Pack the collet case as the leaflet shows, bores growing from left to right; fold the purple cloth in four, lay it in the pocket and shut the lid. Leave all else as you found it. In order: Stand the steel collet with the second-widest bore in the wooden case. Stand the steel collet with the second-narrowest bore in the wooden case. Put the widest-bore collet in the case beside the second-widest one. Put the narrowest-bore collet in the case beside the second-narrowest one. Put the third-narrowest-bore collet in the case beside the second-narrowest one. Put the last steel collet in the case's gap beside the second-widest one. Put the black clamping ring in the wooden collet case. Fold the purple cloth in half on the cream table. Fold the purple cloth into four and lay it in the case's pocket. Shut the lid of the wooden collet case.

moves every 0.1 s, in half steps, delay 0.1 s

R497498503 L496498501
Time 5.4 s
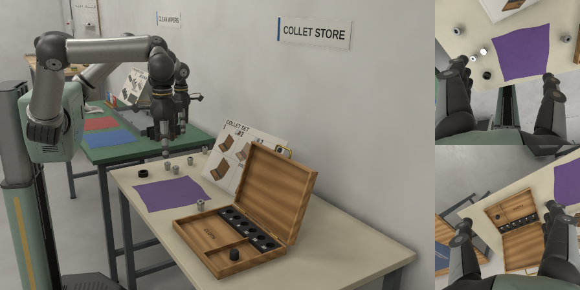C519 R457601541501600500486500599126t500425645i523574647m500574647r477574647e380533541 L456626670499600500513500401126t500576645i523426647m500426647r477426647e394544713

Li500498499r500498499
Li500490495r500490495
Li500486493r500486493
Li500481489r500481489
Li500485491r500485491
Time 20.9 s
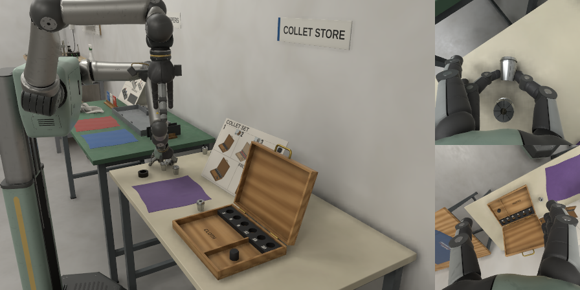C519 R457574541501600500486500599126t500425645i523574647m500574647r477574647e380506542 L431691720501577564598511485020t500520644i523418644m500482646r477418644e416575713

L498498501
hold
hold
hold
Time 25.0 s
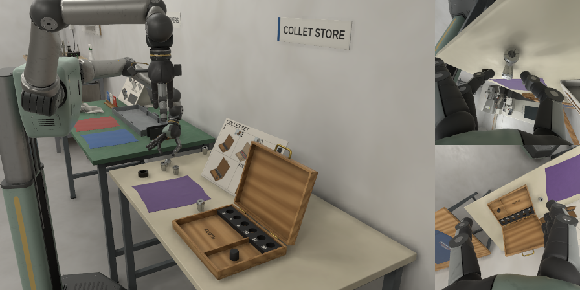C519 R457574541501600500486500599126t500425645i523574647m500574647r477574647e380506542 L432679728483577438599510486047t500533645i523398629m500469646r477398629e378579772

L496500501490498501500
hold
hold
hold
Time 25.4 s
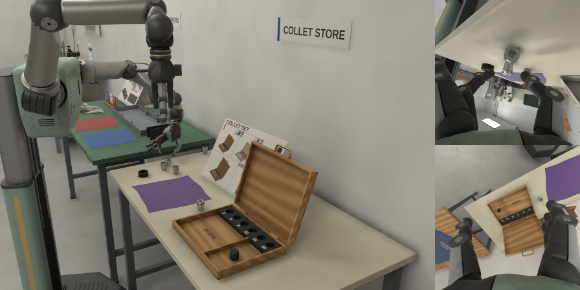C519 R457574541501600500486500599126t500425645i523574647m500574647r477574647e380506542 L431680728483569430599510486047t500533645i523398629m500469646r477398629e378582772

L498516494
L499532490
L500540492
L499538496t500498500m500501500
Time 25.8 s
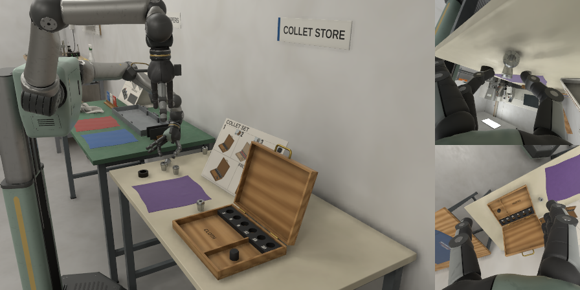C519 R457574541501600500486500599126t500425645i523574647m500574647r477574647e380506542 L431683727483569430599510486047t500533645i523398629m500469646r477398629e379584771

L497528497t500494500m500505500
L497518499t500491500m500508500
Lt500489500m500511500
Lt500488500m500511500
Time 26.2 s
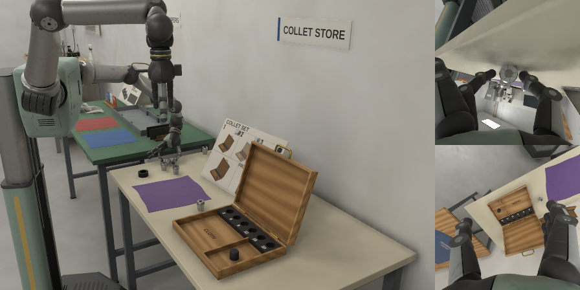C519 R457574541501600500486500599126t500425645i523574647m500574647r477574647e380506542 L432690726483569430599510486038t500529645i523398629m500473646r477398629e381588769

Lt500498500m500502500
Lt500495498i500501501m500508497r500501501
Lt500490496i500504504m500517493r500504504
Lt500486494i500508506m500522491r500507506
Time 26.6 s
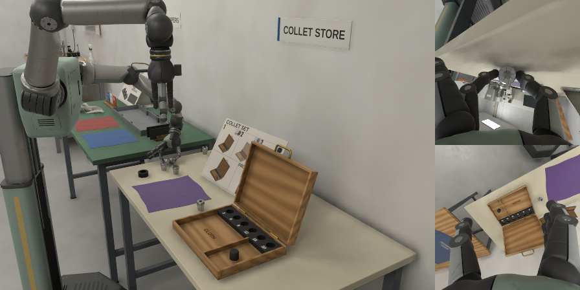C519 R457574541501600500486500599126t500425645i523574647m500574647r477574647e380506542 L432690726483569430599510486028t500523645i523398630m500478647r477398630e381589769

Li500507506r500507506
L497498499t500485495i500506505m500522492r500507505
L497496499i500507505r500507505
L497482499
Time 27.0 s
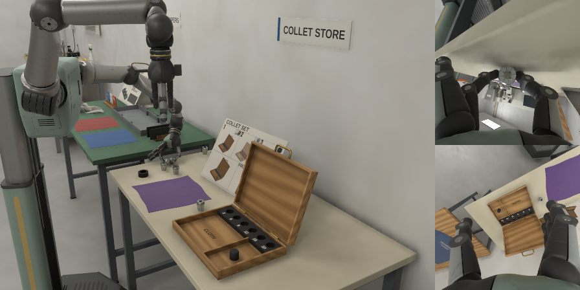C519 R457574541501600500486500599126t500425645i523574647m500574647r477574647e380506542 L432690726483570430599510486025t500522644i523405636m500479646r477406636e381589769

L498462501r500506504
L498440501i500504502m500523491
L499426496502500499500i500504502
L504432486514502498500i500505503r500502501
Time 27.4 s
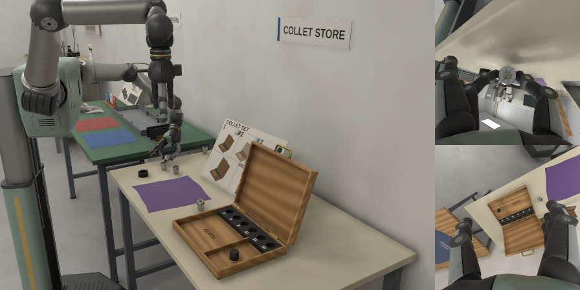C519 R457574541501600500486500599126t500425645i523574647m500574647r477574647e380506542 L432683727483570430599510486025t500522645i523412640m500479646r477412641e379584771

L507448477530502495500i500505503
L509470468546502492500
L511484463558502490500i500502501r500502501e528452481
L513490460562502489500e549454464
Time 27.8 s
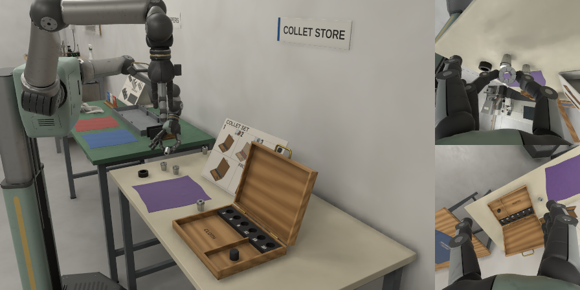C519 R457574541501600500486500599126t500425645i523574647m500574647r477574647e380506542 L433673723486583447599509487025t500522645i523418644m500479646r477415642e376575774

L516492457563502489500
L513496456563502489500i500501500r500502501
L513496456563502489500
L514498458562502489500
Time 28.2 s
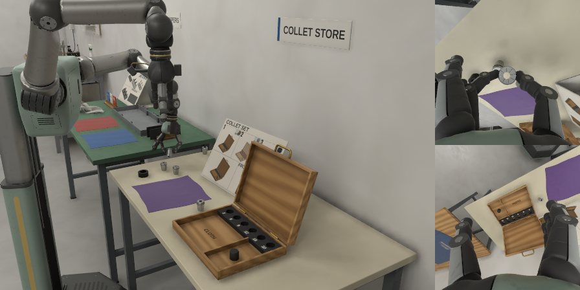C519 R457574541501600500486500599126t500425645i523574647m500574647r477574647e380506541 L436672715493599492599506489025t500522645i523419644m500479646r477416643e390566763

L514498458562502489500i500502501r500502501e596486353
L511500461558502490500e585482329
L510498463555502489500e565494327
L508498472543500491500e541504355
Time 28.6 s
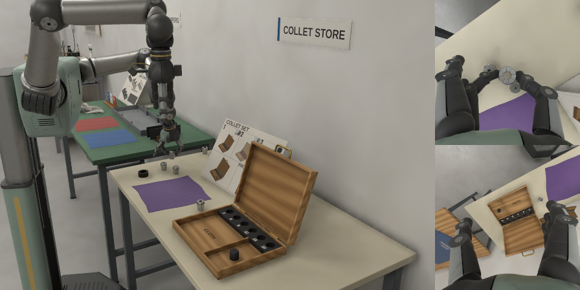C519 R457574541501600500486500599126t500425645i523574647m500574647r477574647e380506542 L440672707502593537599502490025t500522645i523421645m500479646r477418644e410562732

L504500480530500495500e522504388
L500500494516500497500e509504436
L498500501
hold
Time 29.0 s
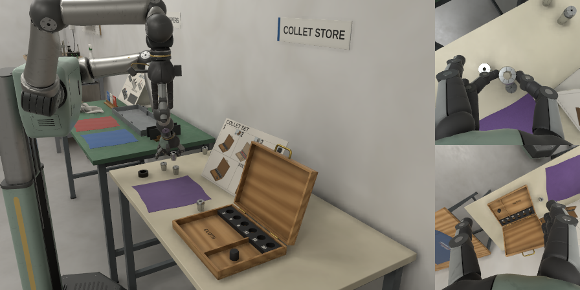C519 R457574540501600500486500599126t500425645i523574647m500574647r477574647e380506541 L442672703506581558599500490025t500522645i523422645m500479646r477419644e415563708

hold
hold
hold
B501498499
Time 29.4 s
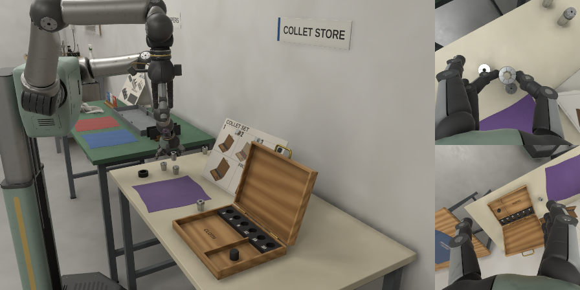C519 R457574541501600500486500599126t500425645i523574647m500574647r477574647e380506541 L442672703506581558599500490025t500522645i523422645m500479646r477419644e416563708

B504493496
B508486491
B512478486
B517469481
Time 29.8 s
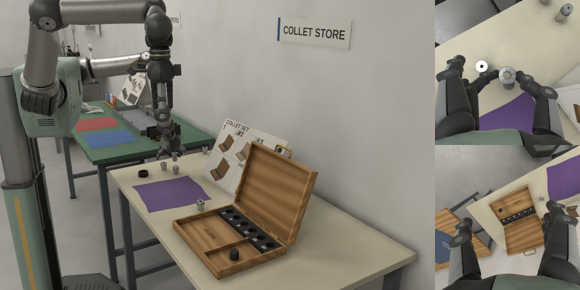C519 R457573537501600499488501599126t500425645i523574647m500574647r477574647e381506538 L444672699507581558599500488025t500522645i523422645m500479646r477419644e418563704

B521462477
B524456473
B525451470
B527447468
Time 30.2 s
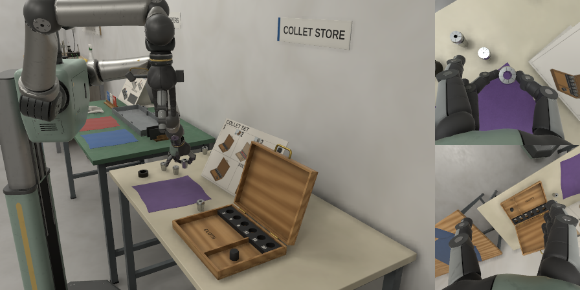C519 R461574513501600500494501600126t500425645i523574647m500574647r477574647e385506519 L459672675511581557598500482025t500522645i523422645m500479646r477419644e433563682

B529443466
B531440464
B531440463
B532440463
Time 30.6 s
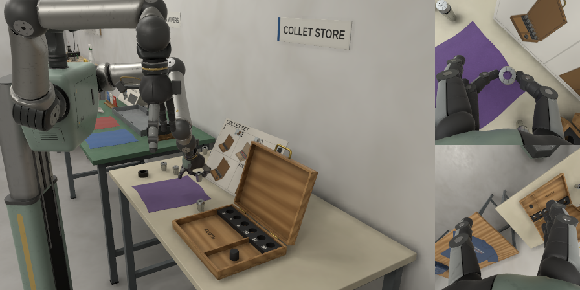C519 R462574475501600500505500600126t500425645i523574647m500574647r477574647e387506490 L477672638517581556596500471025t500522645i523422645m500479646r477419644e453563647

B531440463
B530443465
B528446467
B526450469
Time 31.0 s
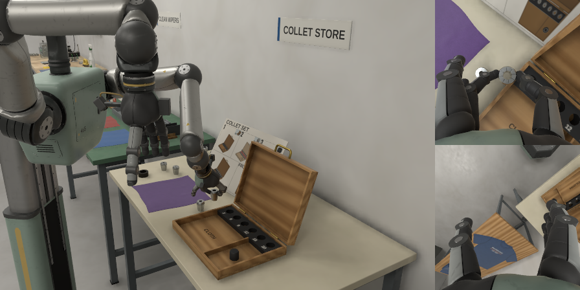C519 R460574435500600500516500599126t500425645i523574647m500574647r477574647e387506459 L493672595523581554592500461025t500522645i523422645m500479646r477419644e470563608

B523456473
B521462476
B517468480
B513476486
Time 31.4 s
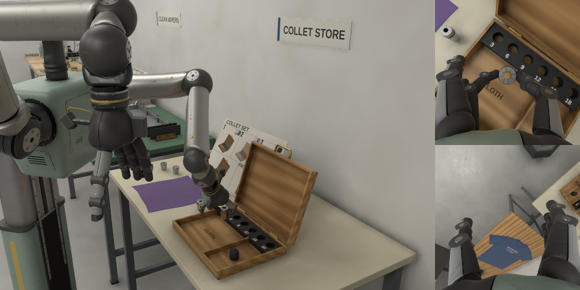C519 R455574406501600500524500597126t500425645i523574647m500574647r477574647e384506436 L502672562528581552588500453025t500522645i523422645m500479646r477419644e480563577

B509484490
B504492495
hold
hold
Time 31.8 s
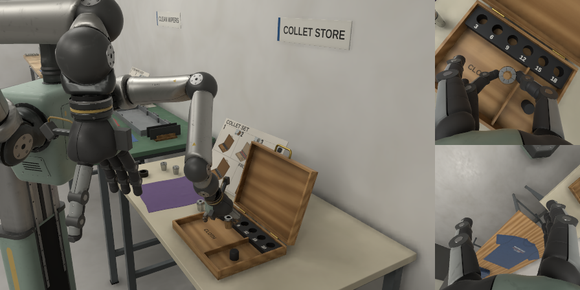C519 R452574394500600500528500596126t500425645i523574647m500574647r477574647e382506427 L504672549529581551587500450025t500522645i523422645m500479646r477419644e483563564

hold
hold
hold
hold
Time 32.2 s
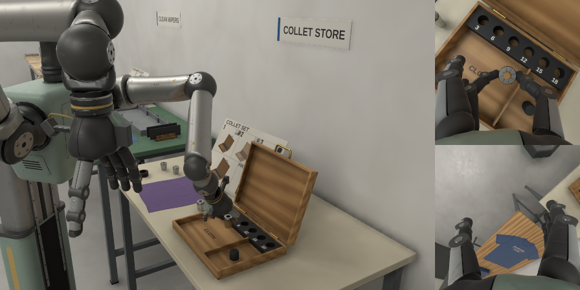C519 R452573396501600499527501596126t500425645i523574647m500574647r477574647e383506427 L504672550529581551587500450025t500522645i523422645m500479646r477419644e482563564

hold
hold
hold
L499498504
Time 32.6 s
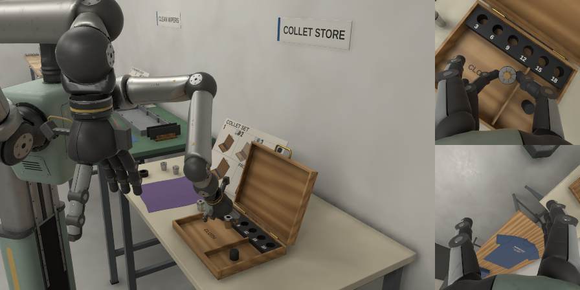C519 R452574395501600500528500596126t500425645i523574647m500574647r477574647e383506427 L504672549529581551587500450025t500522645i523422645m500479646r477419644e482563564

L509498514e497488499
L522498523e497484499
L545496515e498490501
L568498502e499504496
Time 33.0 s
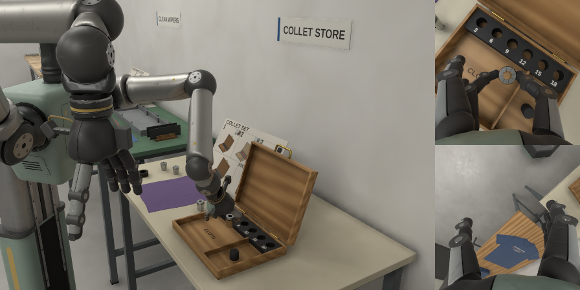C519 R452574395500600500528500596126t500425645i523574647m500574647r477574647e383506427 L506672552529581551587500450025t500522645i523422645m500479646r477419644e482561564

L576500481e494520475
L575500464
L564508471
L550516486
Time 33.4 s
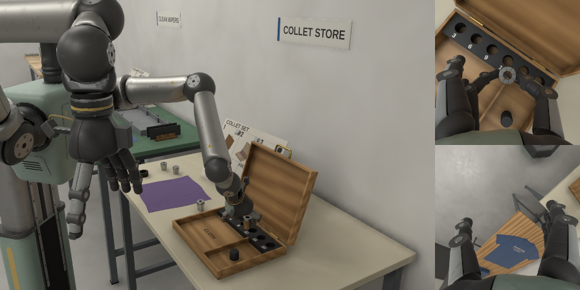C519 R452574395501600499527500596126t500425645i523574647m500574647r477574647e383506427 L522672548529581551587500451025t500522645i523422645m500479646r477419644e481564560

L537520503e498540488
L525518513e501538497
L512510511e497522499
Re511502501 L502502506499500498500
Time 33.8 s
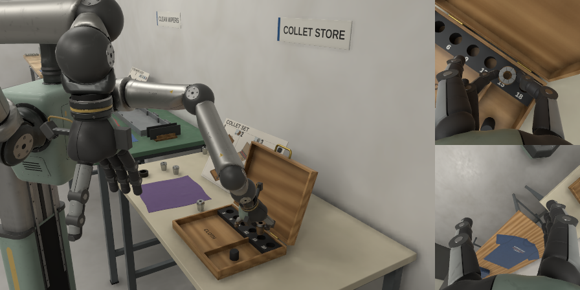C519 R452574395500600500528500596126t500425645i523574647m500574647r477574647e382506427 L532677546529581551587500451025t500522645i523422645m500479646r477419644e481571558

hold
hold
hold
L499498503
